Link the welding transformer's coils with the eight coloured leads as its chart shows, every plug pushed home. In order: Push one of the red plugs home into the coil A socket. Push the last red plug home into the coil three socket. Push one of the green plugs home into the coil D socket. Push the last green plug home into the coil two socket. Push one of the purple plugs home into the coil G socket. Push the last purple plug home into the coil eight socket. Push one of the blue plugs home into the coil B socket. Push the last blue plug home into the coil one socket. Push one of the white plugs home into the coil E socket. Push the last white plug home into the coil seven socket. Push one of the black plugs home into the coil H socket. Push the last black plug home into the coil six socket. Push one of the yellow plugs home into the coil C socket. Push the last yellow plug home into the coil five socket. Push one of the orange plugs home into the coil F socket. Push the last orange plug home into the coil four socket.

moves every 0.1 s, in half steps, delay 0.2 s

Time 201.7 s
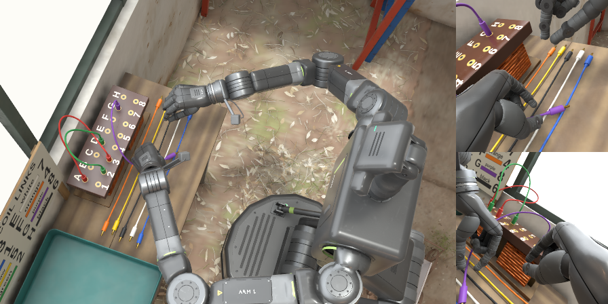C570 R493848398444580477418443501000t515541625i517555626m506543574r490540566l478539559e611846436 L486867375528594519557500418006t515468624i516438626m506457574r490460566l478461559e508807271

R520518486474530487500t500511496i501490496m500500497r500500497l501500497
R522520487472530489500t500506498i501495498
R521520489472530489500m500500497r500500497
R521520489472530489500i501496499m500500497r500500497l500501498
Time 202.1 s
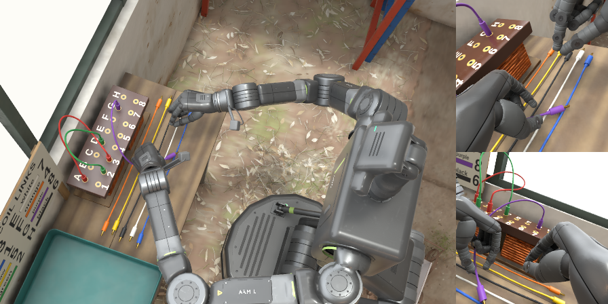C570 R497852396446580473416453528000t515543624i516553625m506544573r490540564l479539558e614856424 L486868375528594519557500418006t515468624i516438626m506457574r490460566l478461559e508807271

R519520488474530487500m500500497
R522522487472530489500r499501498
R522520487472528489500
R522522487471528487500
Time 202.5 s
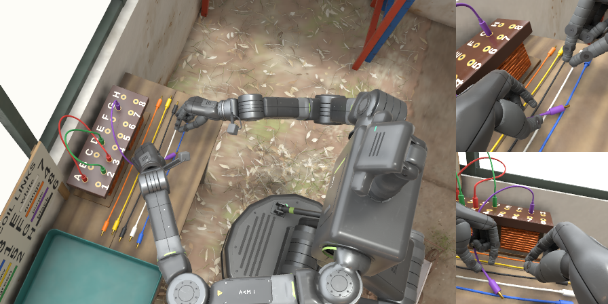C570 R501857394446578468423469555000t515543624i517554626m506544569r490541561l479540555e616863411 L486868375528594519557500418006t515468624i516438626m506457574r490460566l478461559e508807271

R522520487471530487500
R519522488474530487500e502512459
R516530485474528487500t501504498e502506480
R508538483477524490500i501496498e501502493
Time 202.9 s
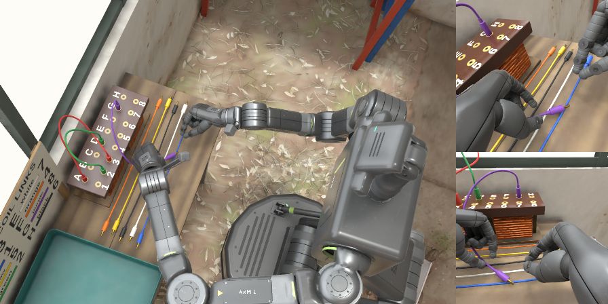C570 R505861392446576464432486572000t515543624i517554626m506544569r490541561l479540555e617867399 L486868375528594519557500418006t515468624i516438626m506457574r490460566l478461559e508808271

R495546482484516494500e500500497
R486544482i500497499e497500497
R488528489t500504499
L501498499
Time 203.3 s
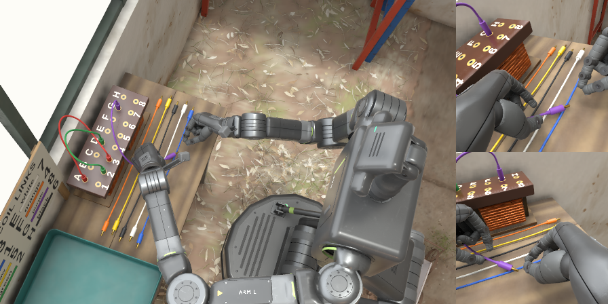C570 R505869388445574462443500582000t515542624i517554625m506544569r490541561l479540555e617867398 L486867375528594519557500418006t515468624i516438626m506457574r490460566l478461559e508807271

hold
hold
hold
hold
hold
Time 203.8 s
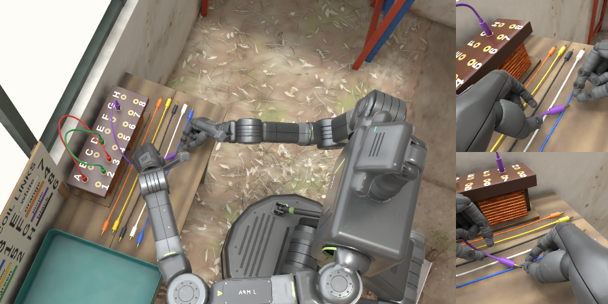C570 R504872387445574462443500582000t515542624i516554626m506544568r490541561l479540555e617867398 L485868374528594519557500418006t515468624i516438626m506457574r490460566l478461559e508808271

L503498497
hold
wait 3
Le504516498
Le511536497
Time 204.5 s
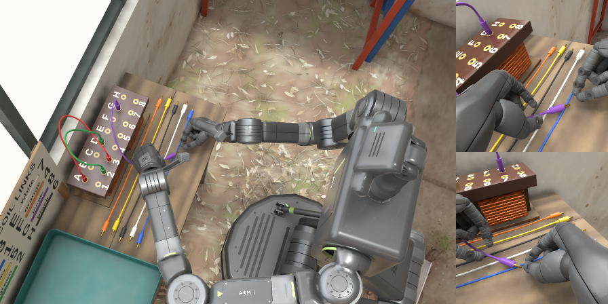C570 R504872387445574462443500582000t515542624i516554626m506544568r490541561l479540555e617867398 L486868374528594519557500418006t515468624i516438626m506457574r490460566l478461559e508808271

Ri501497499 L503498500e515550498
Le518552500
Le521552503
Le522552506
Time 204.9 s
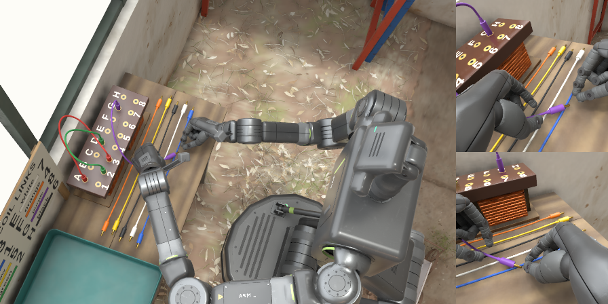C570 R504872387445574462443500582000t515543624i517554626m506544568r490541561l479540555e617867398 L486867374528594519557500418006t515468624i516438626m506457574r490460566l478461559e510816271

Le520546507
Rt500503498
hold
hold
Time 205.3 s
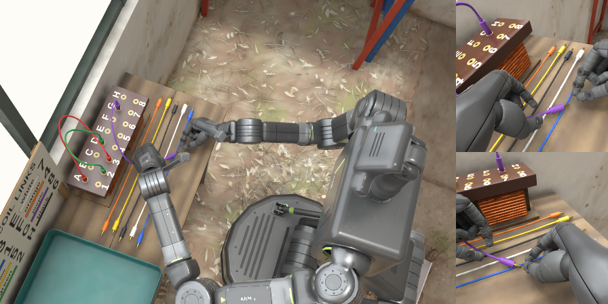C570 R504872387445574462443500582000t515543624i517554626m506544568r490541561l479540555e617867398 L486868374528594519557500418006t515468624i516438626m506457574r490460566l478461559e514824272

hold
R485508489500498500500e487496512
R473516482500496500500e474492523 L503500500500498500500
R472522483500496500500e477492520 L512512508503496497500
R485520489 L524526516504494496500
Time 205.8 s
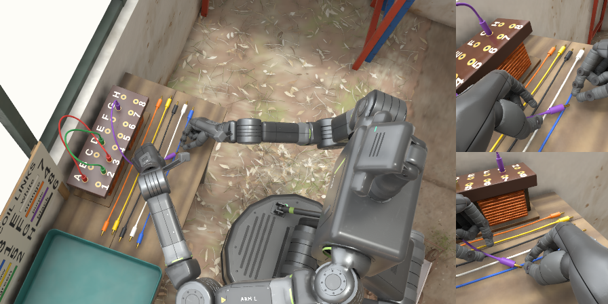C570 R502873386445574461442500581000t515542623i517554626m506544568r490541561l479540555e615866400 L486867374528594519557500418006t515468624i516438626m506457574r490460566l478461559e514824272

R496518496500498500500 L525530517504496496500
R501514499 L518526510
R503510500 L506520503501498499500
Rt501506499i501495498 L501518499
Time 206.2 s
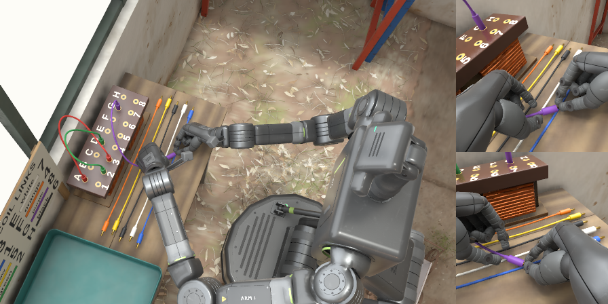C570 R499877384446574460440500580000t515542623i517554626m506544568r490541561l479540555e614866401 L489873377530593522559500419006t515468624i516438626m506457574r490460566l478461559e516828273

Rt501506499i501494498m500500498r500501499l500500499 L499512499
Rt500506499i500493498m500501498r500501498
Ri500493498l500500498
Rm500500499
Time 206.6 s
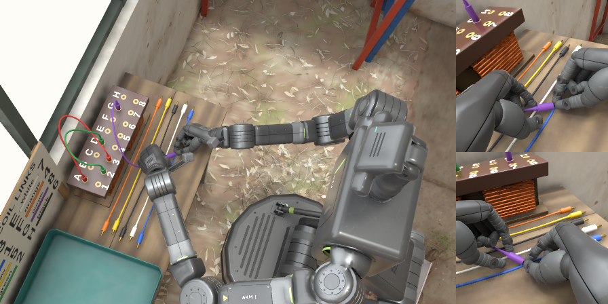C570 R499877384446574460440500580000t516544623i517553626m506544567r490542560l478540554e614866401 L489876377530593523560500420006t515468624i516438626m506457574r490460566l478461559e517829273

Rt500506498m500500499
Ri501492497 L501496501
L499496504
L497496506t500496501i500506500
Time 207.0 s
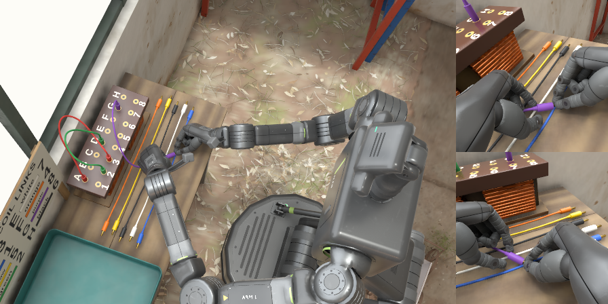C570 R499877384446574460440500580000t516544624i517553626m506544566r490542559l478540553e614866401 L489876377530593523560500420006t515468624i516438626m506457574r490460566l478461559e517829273

hold
Lt500496500i501506500
L500498500t500496500
Lt500494498i501507498m500500499r500500499
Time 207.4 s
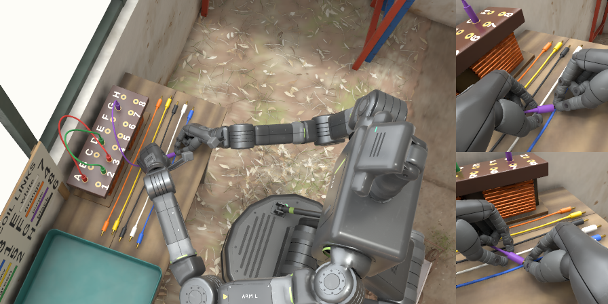C570 R499877384446574460440500580000t516544624i516553625m506544566r490542559l478540553e614866401 L489875378530593522560500420001t515465625i516442626m506457574r490460566l478461559e517829274

Lt500493498i501508497m500500497r500500497l501500498
Lt501493498i501508498
Lm500500497r500500497l501500497
Lm500500497r500500497
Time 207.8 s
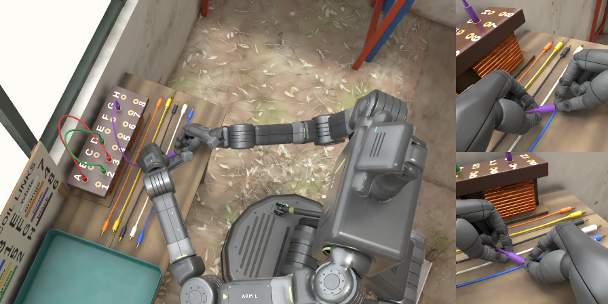C570 R499877384446574460440500580000t516544624i516553625m506544566r490542559l478540553e614866401 L489875378530593522560500420000t514462624i516445625m506457572r490460564l479461558e517829274

Lt501494498m500500497l500500498
Lt501493498i501507497m500500497r499499498l500499498
Lr499499498
Lm500499498l500499498
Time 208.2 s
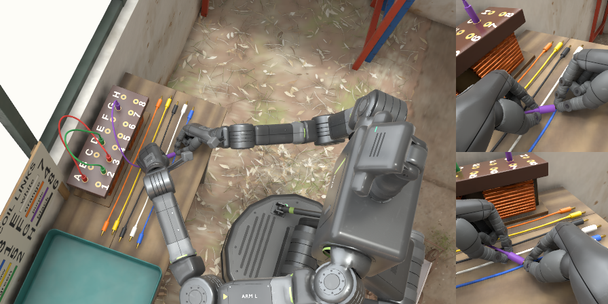C570 R499877384446574460440500580000t516544624i516553625m506544566r490542559l478540553e614866401 L489875378530593523560500420000t514462624i516446626m507457569r491460561l479460555e517829274

Lt501494498i501506498l500500499
Lt501498499i500501499m500500502r500500502l500500502
Lt501503500i500496500l501502503
Lt501504500i500495500m500502505r500502504l501502504
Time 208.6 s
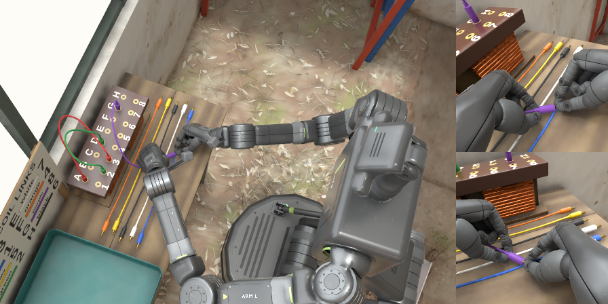C570 R499877384446574460440500580000t516544624i516552625m506544566r490542559l478540553e614866401 L489875378530593522560500420000t514462624i516446626m507456567r490459560l478459554e517829274

Ri501493498 Lt501505500i499495500m500501504r500501503
Lm500501503l500500502
Lt500501500m500500502r500500502
L503496500m500499502r500499502l500500501
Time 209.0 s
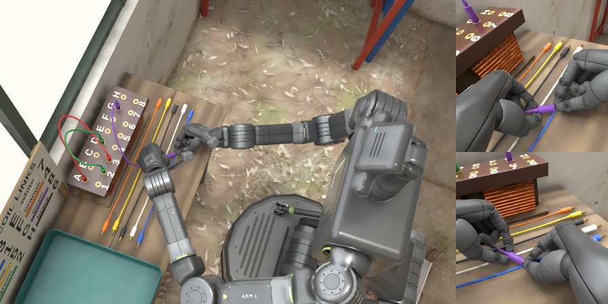C570 R499877384446574460440500580000t516544624i516553626m506544566r490542559l478540553e614866401 L489875378530593523560500420003t515466624i516440625m507457572r490461564l479461558e517829274

L506494500t500496500i501504500l500500501
Lt500496500
Lt500496500i501505500
Lt500498499i500503499
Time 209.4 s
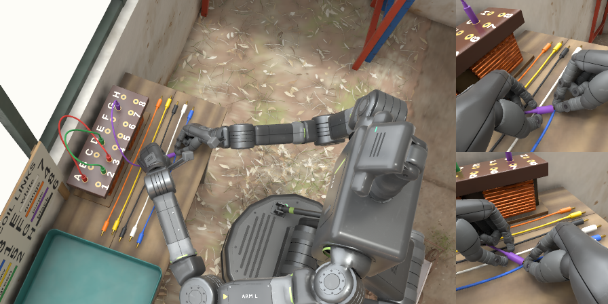C570 R499877384446574460440500580000t516544624i516552626m506544566r490542559l478540553e614866401 L490875378530593523560500420002t515465624i516441626m507456574r490460566l478461559e517829274

Lt501493498i501508497m500500498r500500498l501499499
Lt501492498i501509497m500500497r500500497l501500497
Lm500500497r500500497l501500497
Lm500500497r500500497
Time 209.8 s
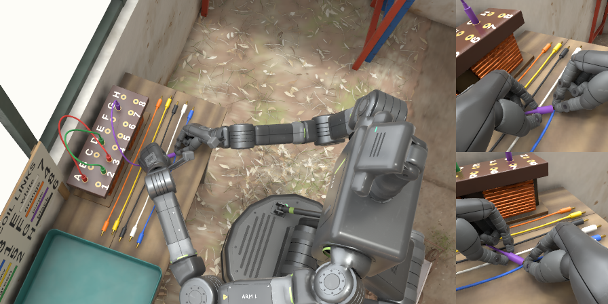C570 R499877384446574460440500580000t516544624i516552626m506544566r490542559l478540553e614866401 L489875378530593523560500420000t515464624i516443625m507456573r490460565l479461559e517829274

Lm500500497r500500497l500499498
L501500501m500500497
Lm500500497r500499498
R501500501t500507498
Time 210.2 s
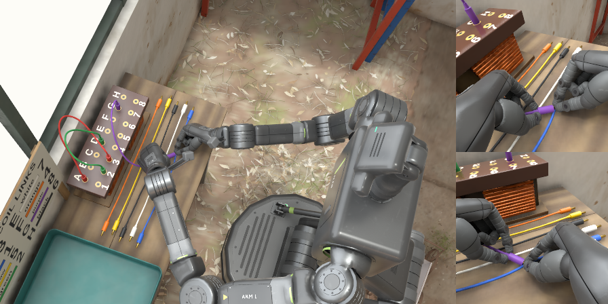C570 R499877384446574460440500580000t515544624i516552626m506544566r490542559l478540553e614866401 L489875378530593523560500420000t514463624i516444625m507456569r490460561l479460555e517829274

R507486504t500502499i500497498m500500502r500500501l501500501
R515468511t500493500i500505499m500499505r500498503l501499504 L503496500
R524452519t500487500i499510500m500499508r500499503l500499503 L508480497499504507500
R529448521i499510500 L514460496498508514500
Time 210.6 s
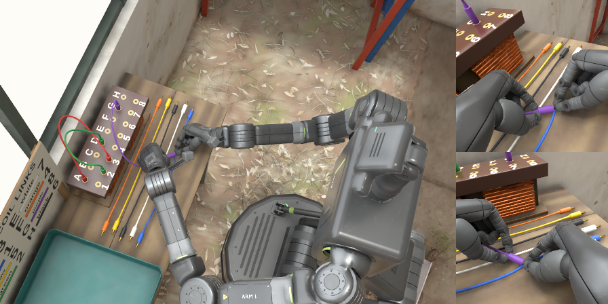C570 R500876385446574460440500580000t515543624i516553625m506544567r490542559l479540554e614866402 L489875378530593523560500420000t515463624i516445625m507456567r490459560l479460555e517829274

R529454518i499507501m500500502r500500502l500500502 L520444505497512521500
R525464517m500500501r500500502 L525440514494516527500l500500499
R515478516503492500500r500500502 L527440532493520532500
R508488521507482501500r500500502l501500502 L527444545493522534500m500500499r500499499
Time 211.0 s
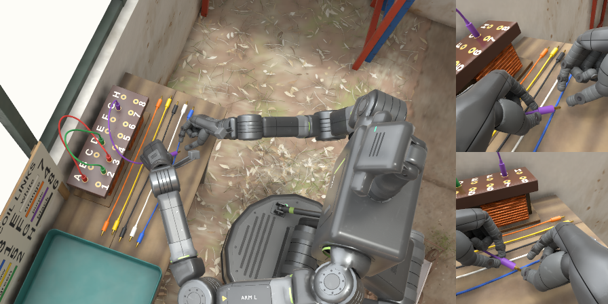C570 R505867389446574460441500580007t515531624i516563625m507543573r490541563l478539557e616865405 L492868378522596520555505416000t515463624i516445625m507456567r490459560l479460555e515825273

R503490527511472502500r500500502 L526446555495522536500t501496499i501504499
R503490532513466501500 L526450555495522536500
R502490534514464502500e510456587 L527450554495522536500
R502490534514464502500 L526450552494522537500
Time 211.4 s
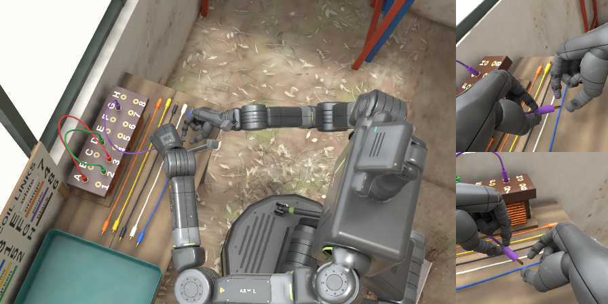C570 R507865393451576457430495572007t515531624i515563626m507543574r490541565l479539559e618860417 L496857387501599514540512409000t515463624i516445625m507456566r490458559l479460554e512819282

R503492532514464502500 L526450552495520536500
R503488532514462502500 L526450552495522536500
R503488532514462502500 L526450552495522536500e500456554
R503488532514464502500 L524450551494522537500
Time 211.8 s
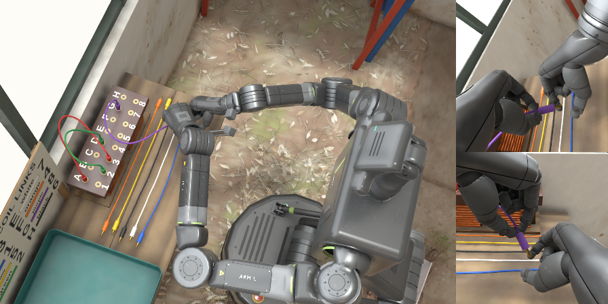C570 R507864400462580454415489551008t515531624i515563626m507543574r490541566l479539559e620850432 L500848398479597511523516404000t515463624i517445625m507456566r490458559l479460554e512813293

R503490532516464501500 L520452547494522537500
R503490532516464501500 L512456540495520536500
R502488531514464502500 L498460533496520534500
R503488532514462502500 L484462526495522536500
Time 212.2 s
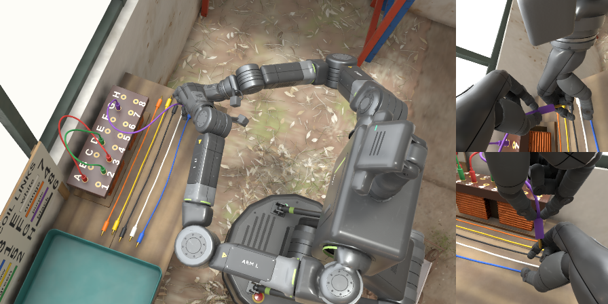C570 R508862407472585455405484527008t515531624i515563626m507543574r490541566l479539559e619839443 L503838408457590511504515401000t515463624i517445625m507456566r490458559l479460554e512805302

R503490530514464502500 L465470512495522536500
R503490530514464502500 L446474500495522536500
R503490530514462502500 L424480486495522536500t500494498i500506498
R502488531516462501500 L410486478495522536500l500499499
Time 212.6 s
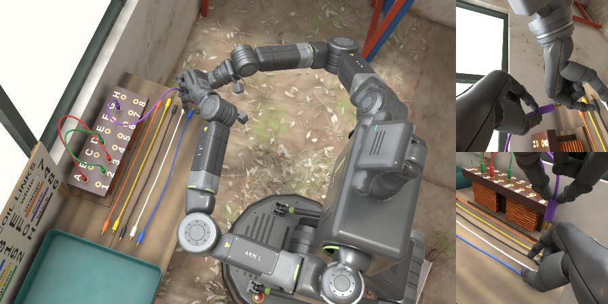C570 R509861413482589457402481502008t515531624i515563626m507543574r490541566l479539559e617831449 L498832413439577516487510401000t516463624i517445625m507456566r490458559l479460554e512799304

R503488530516462501500 L406494483496518529500t500493498i501506498r500500499e489478477
R503488530514464502500 L412500494497512521500t500495499i501504499
R505490531514462502500 L424508504499506513500
R505488531514462502500 L445518510
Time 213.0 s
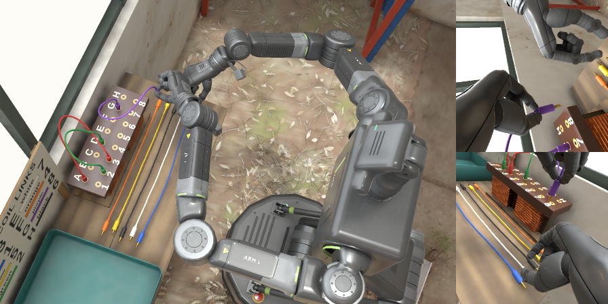C570 R509859420492593463405482475008t515531624i515563626m507543574r490541566l479539559e612828450 L480829411426564522472502404000t515463624i516445625m507456566r490458559l478459553e510795299

R504488528514464502500 L466522508i500505498r500500501l501500501
R503490524513468501500 L486522504500502500500
R502492518510474501500 L496514499
R502494513508482500500 L500506497500500500500
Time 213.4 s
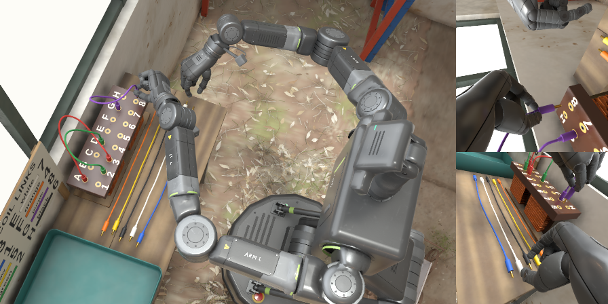C570 R510858427499596470414484451008t515531624i515563626m507543574r490541566l479539559e606826450 L470833413424561523471500404000t515463624i516445625m507456566r490458559l479459554e511796302

R502496507506490500500
hold
R501496499
hold
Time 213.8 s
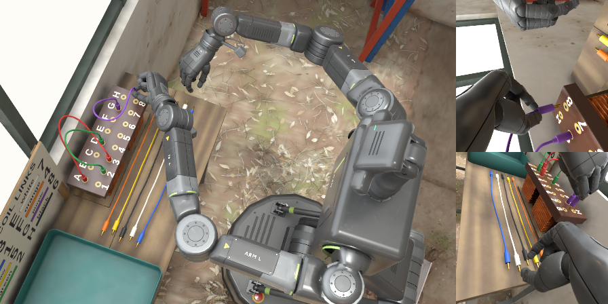C570 R511857430502597475421486441008t515531624i515563626m507543574r490541566l479539559e603825450 L469835413424561523470500404000t515463624i516444625m507456566r490458560l479459554e511797302

hold
hold
hold
R501498496 L501496496
hold
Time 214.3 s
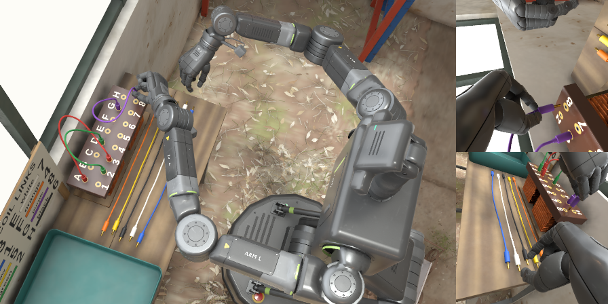C570 R511857430502597475421486441008t515531624i515563626m507543574r490541566l479539559e603825450 L469835413424561523470500404000t515463624i516444625m507456566r490458560l479459554e511797302

hold
hold
L502500491
L502502486
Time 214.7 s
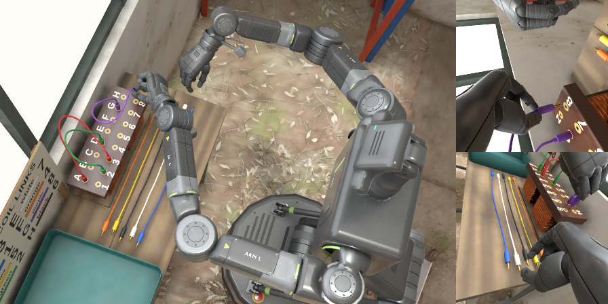C570 R511857429502597475420486441008t515531624i515563626m507543574r490541566l479539559e603825450 L469835413424561523470500404000t515463624i516444625m507456566r490458560l479459554e511797302

L501506487
L501508493
L503508497
L503508497
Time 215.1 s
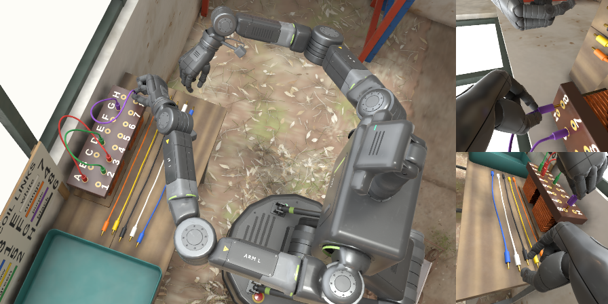C570 R511857429502597475421486441008t515531624i515563626m507543574r490541566l479539559e603825450 L469836411424561523471500404000t515463624i516444625m507456566r490458560l479459554e510798300

hold
hold
hold
hold
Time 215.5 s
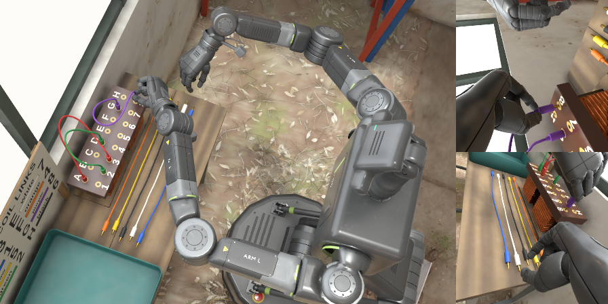C570 R511857429502597475421486441008t515531624i515563626m507543574r490541566l479539559e603825450 L469837411424561523470500404000t515463624i516444625m507456566r490458560l479459554e510799300

L499502499t500493498i501507498m500500501
L497506497t501491497i502509497m500500499r499500498l500500499
L497510497t501490497i502510497m500499498l500500498
L500514494499500499500t501493498i501507498r500499498
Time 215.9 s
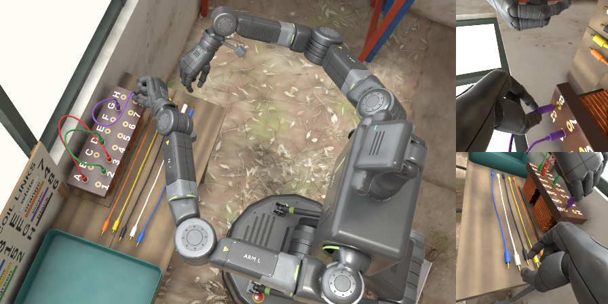C570 R511857429502597475421486441008t515531624i515563626m507543574r490541566l479539559e603825450 L469837411424561523471500404000t515462624i516445625m507456567r490458559l479459554e510799301

L500518492m499500500r500499500l501500500
L500520492i501508498m500501502r500500502l500501502
L498522490m500501503
L498524490r500501502
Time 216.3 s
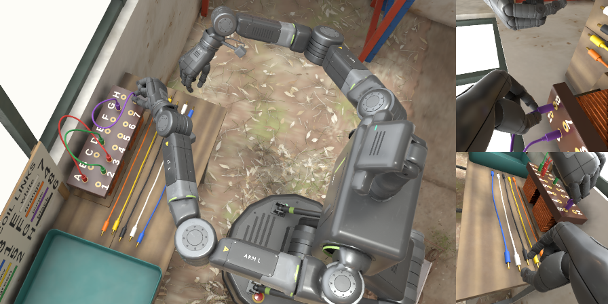C570 R511857429502597475421486441008t515531624i515563626m507543574r490541566l479539559e603825450 L469839411424561524470500405000t515462624i516444626m506456566r490458558l479459553e511800300

L497524492t501492498m500500502l501500501
L497522495r500501501l501500501
L496516496r500500501
hold
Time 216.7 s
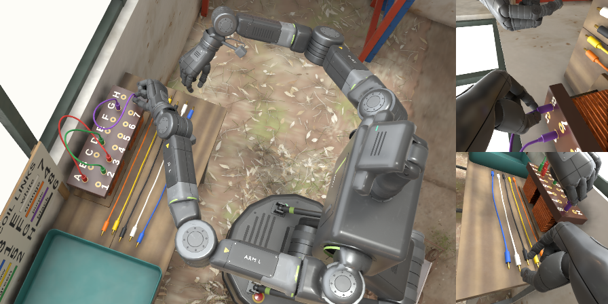C570 R511857429502597475421486441008t515531624i515563626m507543574r490541566l479539559e603825450 L469841411424561524470501405000t514461624i516444626m507456568r490459561l479460555e511801300

hold
L498504496i502510497m500500501l500500501
L501494499t501496499i501506498m500500502r500501501
L501494499t501503500i500499499r500501503l500500502
L504492496t500502500i500499499m500500505r500501504
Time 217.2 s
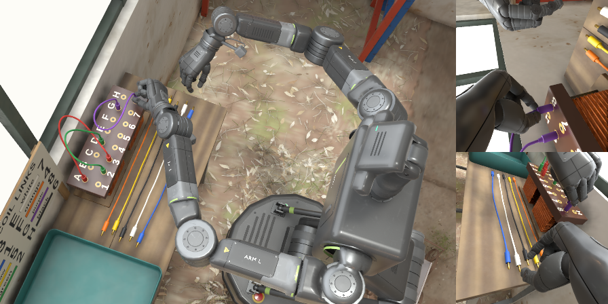C570 R511857429502597475421486441008t515531624i515563626m507543574r490541566l479539559e603825450 L469840411425561524470500405000t515461624i516444626m507456569r490459561l479460556e511801301

L519480490t500507500i499493500m500501504r500501503l500500502
L537466485t500503500i500497500m500500502r500500502l500500502
L555450471503498500500t500507500i499493500m500500501
R501498493t500501501i500498500 L560444457507494498500t500510500i499490500e485486454
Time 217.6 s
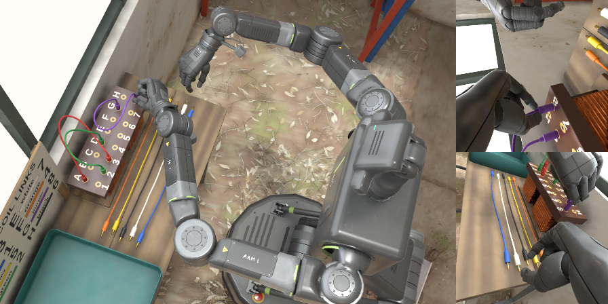C570 R510857429502597475421486441008t515531624i515563626m507543574r490541566l479539559e603825450 L471838410425562523470500404003t515466625i516440626m507457574r490460565l478460558e510799299

R493498469500508500500t500503500i500495499 L537460431515488495500t500515500i499485500l501501501
R483500441499516499500t500501500i500498500 L508484408521480492500t500517500i500483500
R471500412496524496500t500501500 L485504390526474489500t500518500i500483500
R467498398496528496500 L480506391529474488500t500518500i500483500
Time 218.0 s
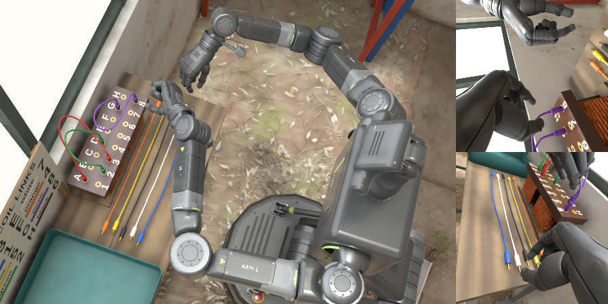C570 R510857426501597475419486444004t515532624i516560625m507543574r490541566l479539559e603826449 L480830401425561523476507403022t515478625i515427626m507456574r490460566l479461560e507801285

R467500390494530495500 L480508391529472488500t500518500i500483500
R467500390496530496500 L481508392528472490500t500518499i500486500
R467500390494530495500 L481510392528474490500t500514498i500487498
R467498390496530496500 L480510393526474491500e537544404
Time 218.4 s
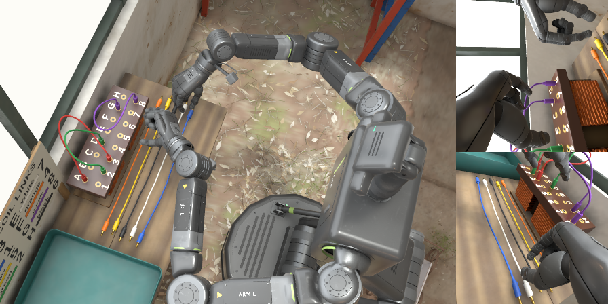C570 R503858407500596472409488460005t515532625i515561626m507543574r490541566l479539559e598830445 L476831379425563522494527404056t515501625i515404626m507456575r490460566l479461560e510814265

R466500389496530496500 L478512392528474490500e543540407
R466500389496530496500 L481512392528472490500e548536411
R466502391494530495500 L481514392528474490500e555534415
R466502391494532495500 L480514393529474491500e558528418
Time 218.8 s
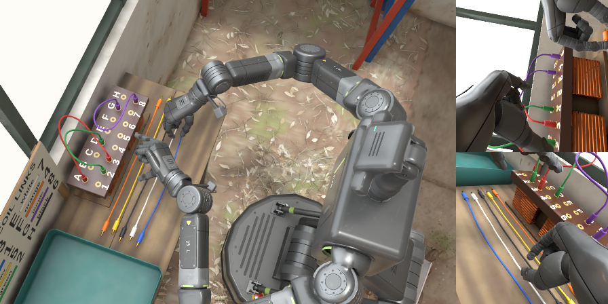C570 R496858385497595469403490479005t515533625i515561626m507543574r490541566l479539559e588836436 L472834358426564521513544411071t515512623i515396624m507456575r490460566l479461560e518822246

R467502393496532496500 L481516395528474490500
R467502390496530496500 L481518395528472490500
R467502393496530496500 L481516395526474491500
R469504391494530495500e445510402 L481518395526474491500
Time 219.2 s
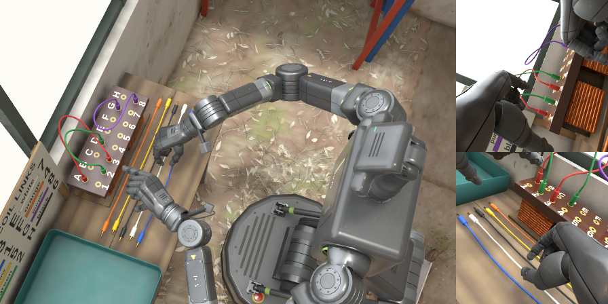C570 R489859364494594467400493500005t515533625i515561626m507543574r490541566l479539559e577841421 L469837337427565520532558425071t515512623i515396624m507456575r490460566l479461560e530826231

R469504391496530496500e448502399 L482518398526474491500
R467506396496530496500e452498398 L484518407526476491500
R471514404496526496500e458492406 L489522434519480493500
R476524416497522497500e464482430 L495526463512486495500
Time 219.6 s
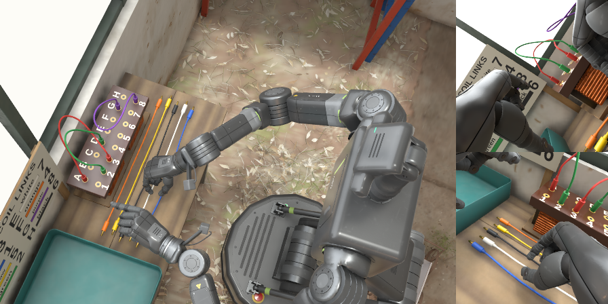C570 R482860342490593465402497520005t515533625i515561626m507543574r490541566l479539559e567842401 L465841317428566520547568444071t515512623i515396624m507456575r490460566l479461560e542827219

R483536441499512499500e472478462 L499518489
R490540467e482482484
R496528486e493490496
hold
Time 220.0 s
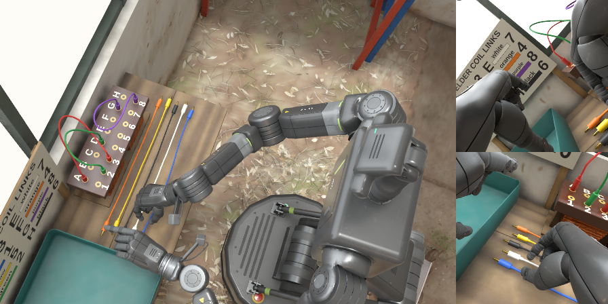C570 R477866327488593465405500532005t515533625i515561626m507543574r490541566l479539559e561839392 L463845309428567520553571454071t515512623i515396624m507456575r490460566l479461560e546829218

hold
hold
hold
hold
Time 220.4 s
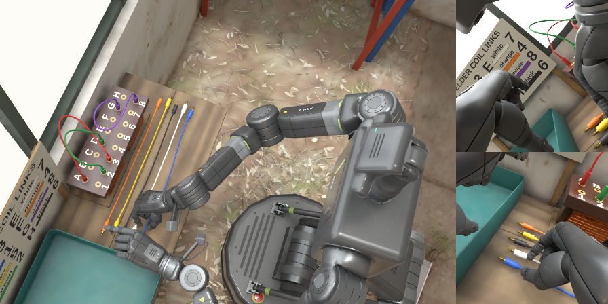C570 R477868325488593465405500532005t515533625i515561626m507543574r490541566l479539559e561838391 L463845309428567519553571453071t515512623i515396624m507456575r490460566l479461560e546829218

R503498503
R503498505 L504496504
L503496505
hold
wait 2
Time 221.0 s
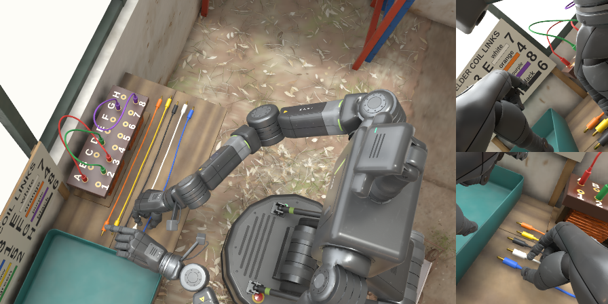C570 R477868326488593465405500532005t515533625i515561626m507543574r490541566l479539559e561838392 L463845310428567519553571453071t515512623i515396624m507456575r490460566l479461560e546829218

hold
R498510487500504500500e491492489 L506506524500502500500
R492522476500508500500e485486481 L508518545
R492526476500508500500e485486481 L508538551500504500500
R495524490e491490492 L506556538
